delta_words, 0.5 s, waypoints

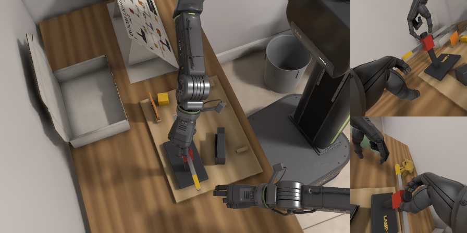R -44 1080 460, 0 100 3, -40 3 -92, 31, tips 12 18 104, 20 62 106, 5 61 105, -9 35 50, -18 33 45. L 70 1140 340, -31 92 24, 95 31 1, 52, tips 13 -7 104, 20 -71 105, 5 -72 105, -9 -34 55, -18 -33 50. Base. Camera 1289, -6 89 46, 100 7 0

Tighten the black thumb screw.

R left 4 up 1 near 1 tipnear 2 ccw 66 tipright 1 close 8t500505500i499494500m500499500r500499505l500500505 L right 0 tipaway 0 close 1t500500500i500500500m500500500r500500500l501500499 B500500500
